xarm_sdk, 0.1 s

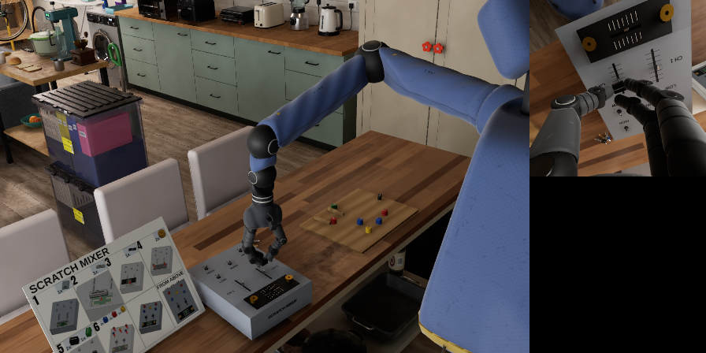R 709 58 135, 1 4 -100, 48 88 4, 8, tips 0 -18 176, 15 19 178, -15 5 175. Base. Camera -265 1044 1087, 62 -64 -45, -73 -68 -5
arm.set_servo_cartesian([708.8, 57.9, 135.0, 177.5, -0.8, 151.2])
arm.set_gripper_position(42)
arm.move_thumb(0.0, -18.0, 175.7)
arm.move_index(15.2, 19.1, 178.1)
arm.move_middle(-15.2, 5.0, 175.4)
base.move(0.0, 0.0, 0.0)

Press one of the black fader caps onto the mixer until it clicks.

arm.set_servo_cartesian([708.6, 59.5, 128.1, 179.1, -0.4, 151.2])
arm.set_gripper_position(0)
arm.move_thumb(0.0, -13.0, 174.7)
arm.move_index(15.2, 10.0, 175.2)
arm.move_middle(-15.2, 5.4, 175.3)
